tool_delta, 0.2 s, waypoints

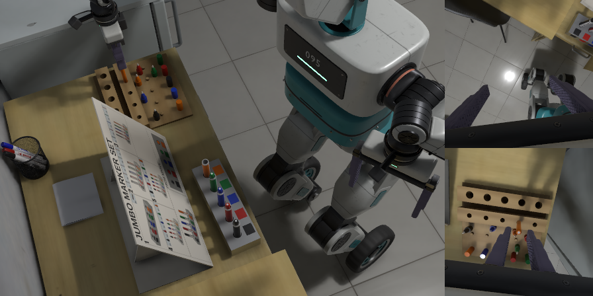R -370 1270 1141, 0 100 0, -35 0 94, 34. L 269 1092 583, 0 100 0, -84 0 54, 128. Base. Camera 1398, -5 84 55, 100 6 0

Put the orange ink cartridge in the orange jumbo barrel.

R500500512500500500500 L500500500 B500500500
